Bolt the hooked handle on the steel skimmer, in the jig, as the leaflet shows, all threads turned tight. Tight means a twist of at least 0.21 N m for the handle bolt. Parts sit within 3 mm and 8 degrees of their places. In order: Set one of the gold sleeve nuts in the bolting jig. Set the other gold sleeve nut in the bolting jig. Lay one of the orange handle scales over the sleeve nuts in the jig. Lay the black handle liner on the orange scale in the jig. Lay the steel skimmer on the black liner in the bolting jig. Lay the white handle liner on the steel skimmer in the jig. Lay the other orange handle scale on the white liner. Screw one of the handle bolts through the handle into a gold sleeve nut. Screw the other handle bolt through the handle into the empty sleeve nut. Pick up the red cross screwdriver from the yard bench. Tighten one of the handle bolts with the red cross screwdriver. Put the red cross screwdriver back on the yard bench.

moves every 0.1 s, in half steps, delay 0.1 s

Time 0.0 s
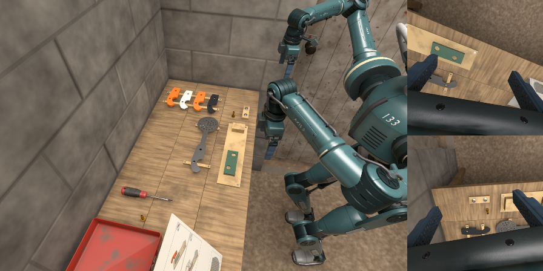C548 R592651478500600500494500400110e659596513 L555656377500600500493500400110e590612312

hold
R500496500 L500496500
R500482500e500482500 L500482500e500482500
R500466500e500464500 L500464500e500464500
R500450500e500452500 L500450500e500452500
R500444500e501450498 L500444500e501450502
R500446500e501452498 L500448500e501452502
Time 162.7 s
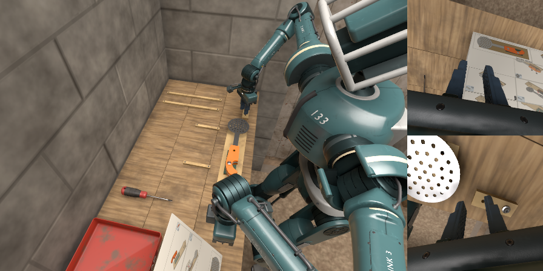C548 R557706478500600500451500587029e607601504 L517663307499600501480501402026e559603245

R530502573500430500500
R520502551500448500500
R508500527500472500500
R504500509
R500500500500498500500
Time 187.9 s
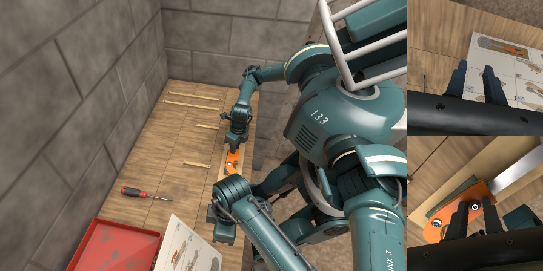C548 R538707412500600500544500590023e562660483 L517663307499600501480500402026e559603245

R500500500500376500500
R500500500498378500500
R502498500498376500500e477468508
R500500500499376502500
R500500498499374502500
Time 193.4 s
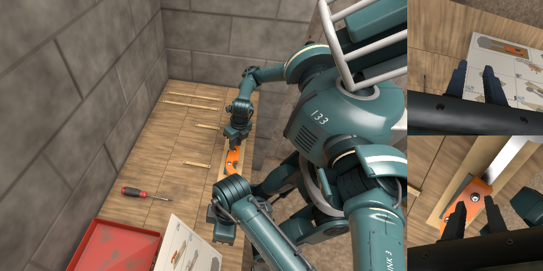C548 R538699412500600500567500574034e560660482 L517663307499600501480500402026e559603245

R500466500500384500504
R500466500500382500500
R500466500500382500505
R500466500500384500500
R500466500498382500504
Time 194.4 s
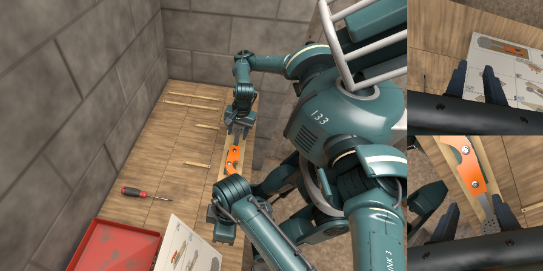C548 R538682412500600500402500521051e550644485 L517663307499600501480500402026e559603245

R500480500498382500504
R500482500498384500500
R500486502500386500500
R500490502500406502500
R500494500500430500500
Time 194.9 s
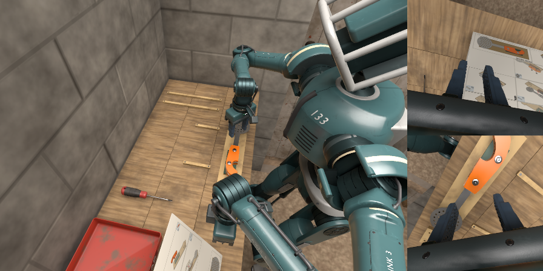C548 R538678412500600500428500430055e548639485 L517663307499600501480500402026e559603245

R500496500500462500500
hold
hold
B500500499
B499502490
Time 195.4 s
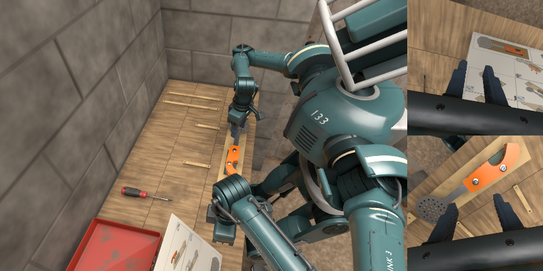C548 R538678412500600500441500419055e548638485 L517663307499600501480500402026e559603245

B498505474
B496508455
B495510442
R500500500 B494511435
B494512434
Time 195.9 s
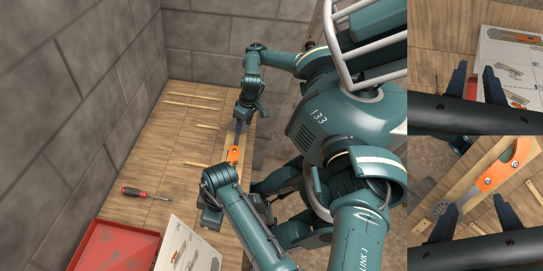C548 R547678419500600500428500430055e568639489 L509663318499600501465500406026e541603250

B495511440
B496509453
B498505470
hold
hold
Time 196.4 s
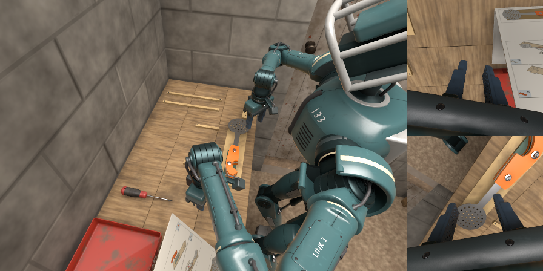C548 R556678423500600500419500441055e587639489 L504663329499600501452500413026e526603257

hold
hold
hold
L493502504500508500500
L486504508500518500503
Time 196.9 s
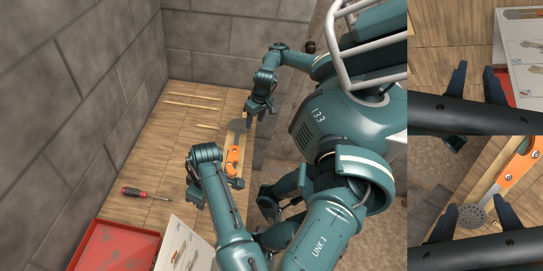C548 R556678423500600500419500441055e587639490 L504663329499600501450500413026e526603257

L478508513500526500500
L474508515500532500500
L471510517500536500500
L471510517500538500500
L471510517500538500500
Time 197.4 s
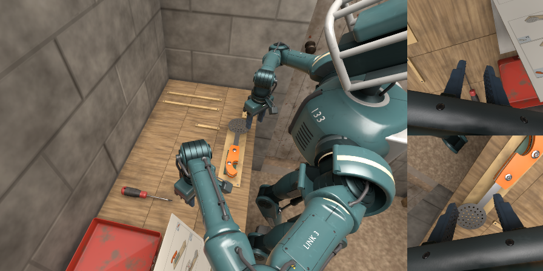C548 R556678423500600500419500441055e587639490 L497666333500600501428501431029e521602262

L469508518500538500503
L471510517500538500500
L471510517500538500500e482494525
L470510516500538500500
L469508518500538500500
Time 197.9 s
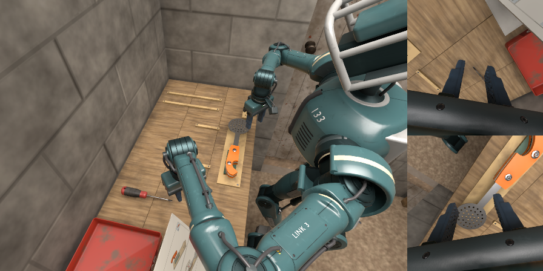C548 R556678423500600500419500441055e587638489 L489668337500600501409501460032e516602268

L471510517500538500500
L471510517501538502503
L471510517501538502500
L471508517498538501500
L471510517498538501500
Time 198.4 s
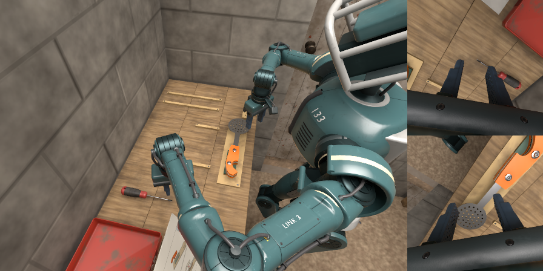C548 R556678423500600500419500441055e587638490 L481671342500600501400500493035e512603275

L471510517500538500503e487500524
L470510516500538500500e486500527
L469508518500538500500e486502527
L471510517500538500500e486506527
L471510517500538500500
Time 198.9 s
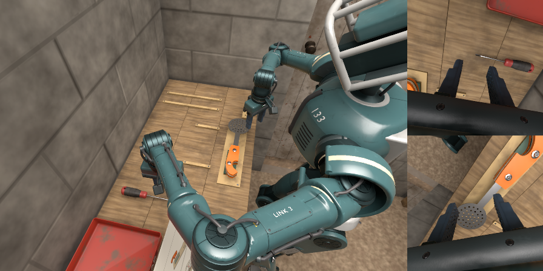C548 R556678423500600500419500441055e587638490 L474673346500600500404500527038e508604282

L471510517500538500500
L471510517500536500504
L471510517501538502500
L471510517501538502503
L471508517500538500500
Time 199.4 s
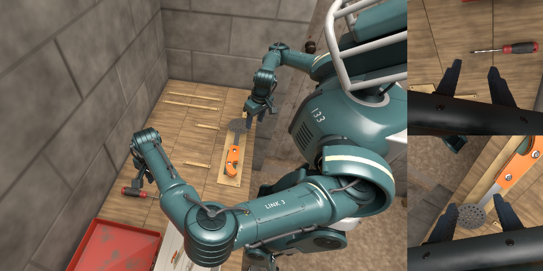C548 R556678423500600500419500441055e587639490 L466676351500600500418500558043e505607289

L471510517500538500500
L469510518500538500500e490504534
L470510516500538500503
L470508516501538502500
L471510517501538502500
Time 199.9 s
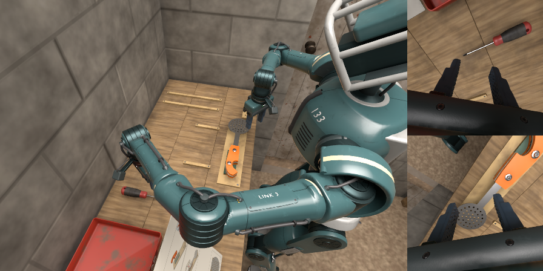C548 R556678423500600500419500441055e587639490 L458678355501600500443500582046e502609297

L469510518500538500500
L471512517500538500500
L471512517500538500500
L473514516500538500504
L473514516500538500500
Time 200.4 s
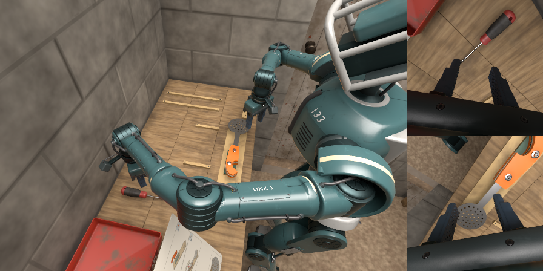C548 R556678423500600500419500441055e587639489 L450681360501600500474500596050e501613307

L474516515501538502500
L476516514501538502500
L478518511500538500500
L481520511500538500500e500514535
L481524511501536502503e500512535
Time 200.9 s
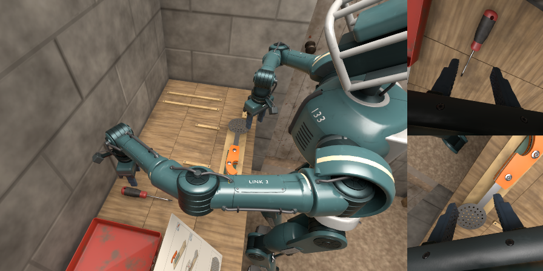C548 R556678423500600500419500441055e587639490 L444686363501600500507500600050e500618316

L478542513501526502500
L476560514500514500500
L483564510
L491550505
L496526500
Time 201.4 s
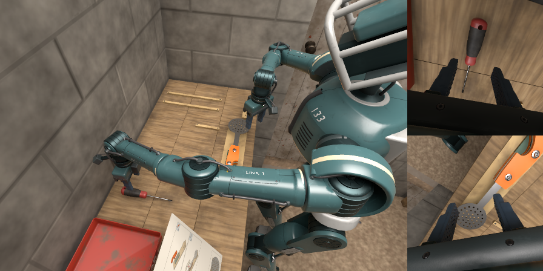C548 R556678423500600500419500441055e587638490 L439698366501600500520500598053e503627329

L498508501
hold
hold
L509516495500500500496
L520532490500500500492
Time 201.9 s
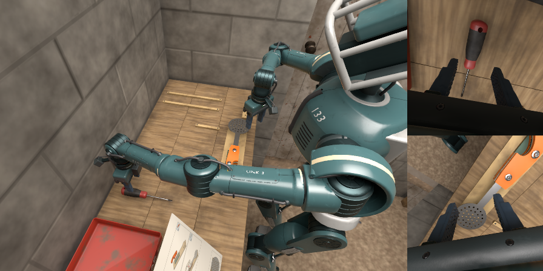C548 R556678423500600500419500441055e587638490 L440700366500600500520500598049e503628329

L525550487
L524556490
L519560493
L511554496
L504546500
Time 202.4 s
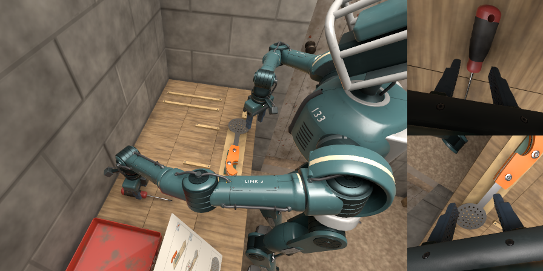C548 R556678423500600500419500441055e587638490 L445714363500600500520500598045e503634323

L502536499
L500520500
hold
hold
L500500500500500500466
hold
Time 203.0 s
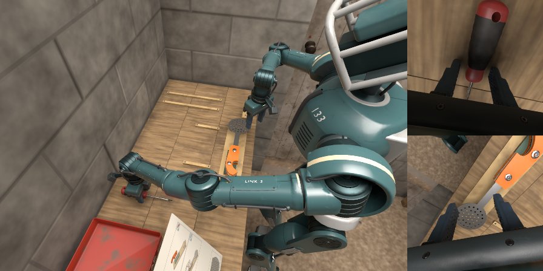C548 R556678423500600500419500441055e587638490 L445719363500600500520500598045e504637326

hold
hold
hold
hold
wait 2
R497496495 L504476500501502502500e488474472
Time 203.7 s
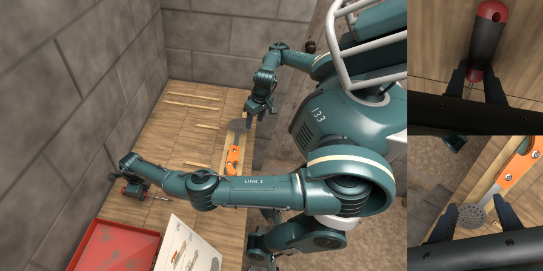C548 R556678423500600500419500441055e587638490 L445719363500600500520500598027e504637326

R494490490e481488495 L512456500502504503500e483456448
R492486486500498500500e476478496 L529454499508506505500e483450421
R492486486500496500500e476478496 L548470502512510509500
R492488486500496500500e477488493 L559478502515514510500
R487484482500492500500e471482490 L572478503519518512500
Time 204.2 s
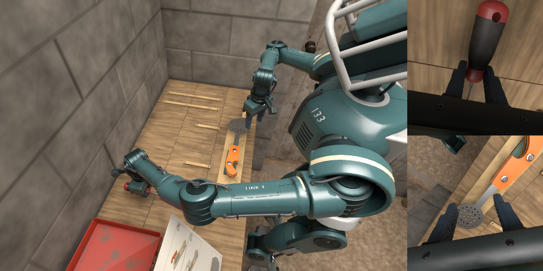C548 R554675420500600500420500440055e581635488 L453711363495600506526496596027e501627306

R483478475500488500500e461468486 L588474503523520514500
R483474471500486500500e457470479 L603474504524522516500
R480470467500486500500e455470476 L608474505525524518500
R479470466500484500500e455464476 L609472507526524517500
R478470467500486500500e458460476 L611472506526524517500
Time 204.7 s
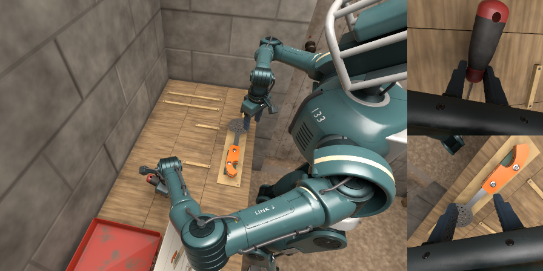C548 R550669413500600500427500431055e570627483 L477705364484595528545482588027e507621282

R478470467500486500500 L608472505526524517500
R478470467500486500500 L610472504524524516500
R478470467498484501500e467472473 L605466505525524518500
R478470467498484501500e471456475 L599458506526524517500
R479470466500486500500e469462472 L576458506526524517500
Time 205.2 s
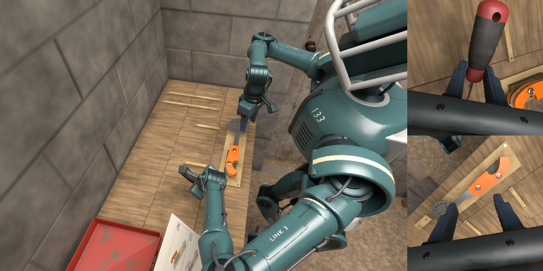C548 R544661404500600500437500422055e561618476 L505696366478582552565472571027e517624266

R477472465500486500500e470470465 L551460507525524518500
R475474466500486500500e470480462 L529468506525524518500
R477476465500484500500 L515476505525522518500
R475474462500484500500 L510480505526522517500
R475478462498486501500e476478463 L508482505526524517500
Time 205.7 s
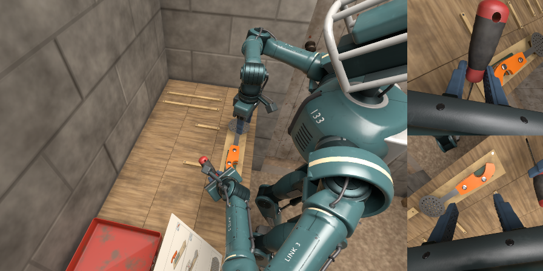C548 R538654395500600500449500414055e553613466 L515688367480565574582470549027e526626256

R474482460498486501500e480464467 L508482505526524520500
R475484462500486500500e481466465 L508480505526522520500
R474486460500484500500e479478457 L509480504526522517500
R474486460500484500500 L507478503526524517500
R473488458499486503500 L507478503525524518500
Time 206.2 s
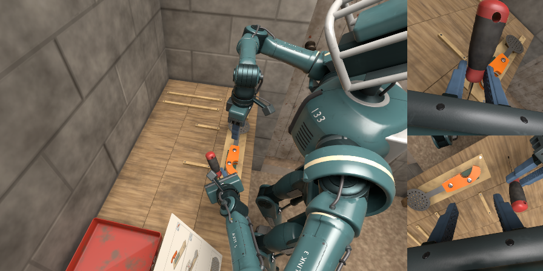C548 R531649385501600500461500408055e548606456 L517683368488543590594476524027e533629251

R473490458499486503500 L508478502525522518500
R473494458500486500500 L508478502526522517500
R474494460500486500500 L505478501526522517500
R476496463500484500500 L505478501525522518500
R478498467498484501500 L505478501525522518500
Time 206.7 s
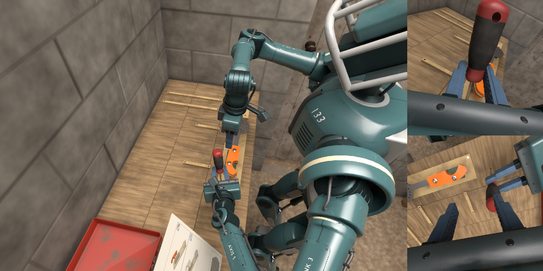C548 R524647374500600500473500404055e543605445 L519677369503520598599489500027e536634250

R483500471498486501500 L505482501520518514500
R485500474500486500500 L503486501515512510500
R489500481501486502500 L503492501508506505500
R490500487501490502500
R494500494
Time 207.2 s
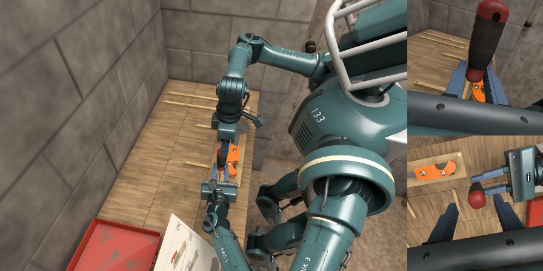C548 R520647367500600500486500401055e542605438 L520673369513508599599500487027e535636251

R499500498500498500500
hold
hold
R498514504500500500495
R494532506
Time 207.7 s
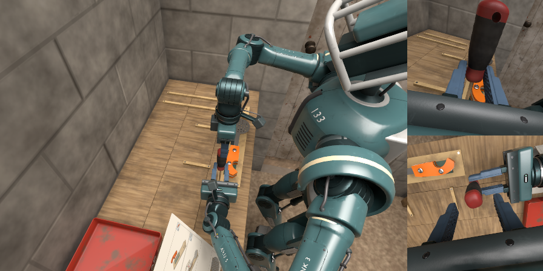C548 R520647367500600500487500401055e542605438 L520673369513508599599499487027e535636251

R495548508
R498556504
R499560503
R500560500
R500548500
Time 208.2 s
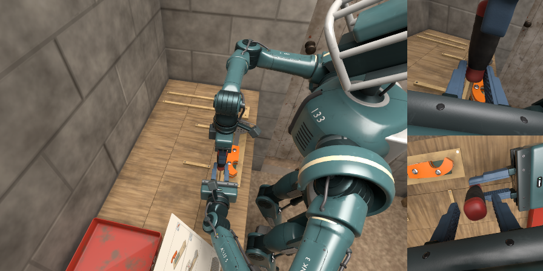C548 R519660368500600501487500401050e541612440 L520673369513508599599499487027e535636251

R502534499
R500518500
hold
hold
R500498500497500499460
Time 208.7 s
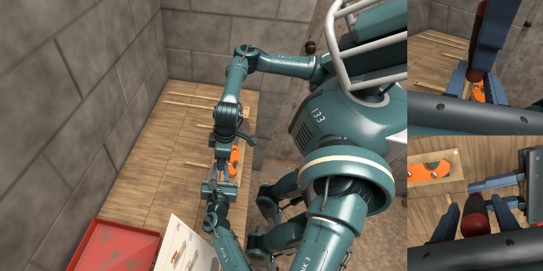C548 R519667368500600500487500401050e541615440 L520673369513508599599499487027e535636251

R500498500497500499460
R500500500500500500460
R500500500500500500460
hold
hold
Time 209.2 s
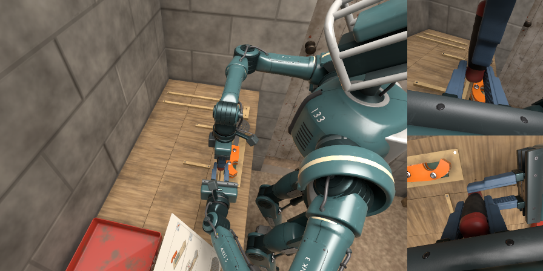C548 R519666368500600499487499401029e541615440 L520673369513508599599499487027e535636251

hold
hold
L500500500501500502530
hold
hold
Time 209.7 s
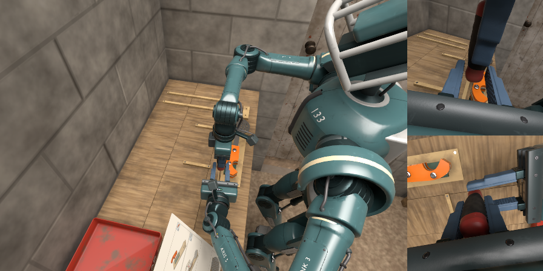C548 R519666368500600499487499401029e541615440 L520673369513508599599500487042e535636251

hold
hold
hold
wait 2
R503500521
R509500546
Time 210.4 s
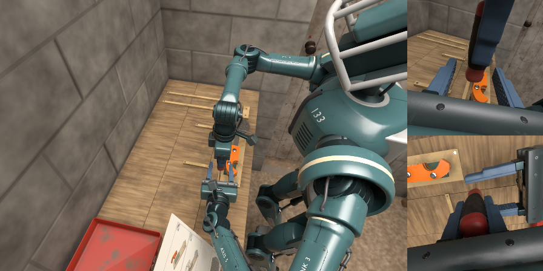C548 R519666369500600499487499401029e542615442 L520673369513508599599500487057e535636251

R519498575
R530496589502498499500
R538494591
R542492582
R535494563
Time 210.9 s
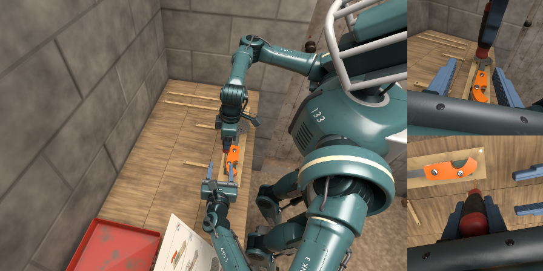C548 R527665390500600500488500401029e551615462 L520673369513508599599500487057e535636251

R524496544
R511498522
hold
hold
R500500500
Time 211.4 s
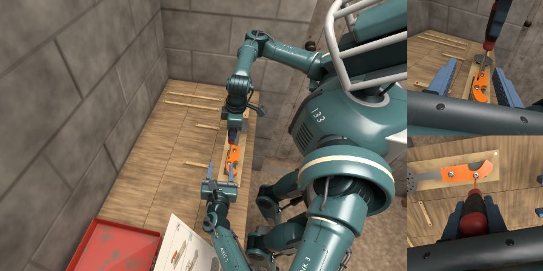C548 R530665396500600500488500401029e554615467 L520673369513508599599500487057e535636251

R502504499
R505508497
R504510495499500498500
R503510498
R500512500
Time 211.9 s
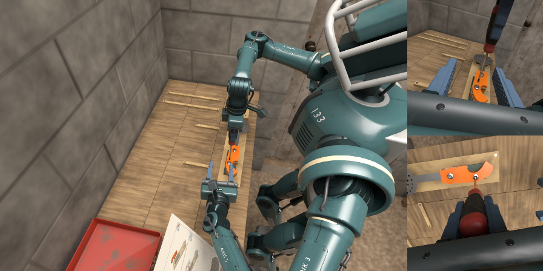C548 R531667396501600500488500401029e554616467 L520673369513508599599500487057e535636251

R500512500
R500508500
R502504499
R500504500
R500506500
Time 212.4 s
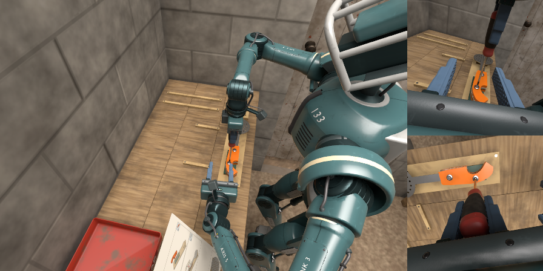C548 R531669396501600500488500401029e554617467 L520673369513508599599500487057e535636251

R500508500
R500510500
R500508500
R500500500
hold
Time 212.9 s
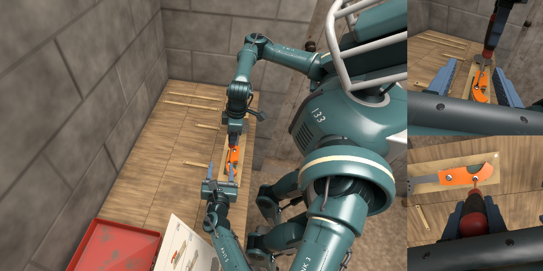C548 R531670396501600500488500401029e554618467 L520673369513508599599500487057e535636251

hold
hold
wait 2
R501504502502534499500
R501508502503566498500
R501510502503582498500
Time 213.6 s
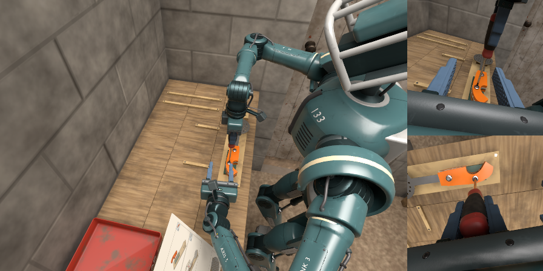C548 R531670396501600500473500404029e554618467 L520673369513508599599500487057e535636251

R501510502502586499500
R502510503502588499500
R501510502501586497500
R501508502501586497500
R501508502502586499500
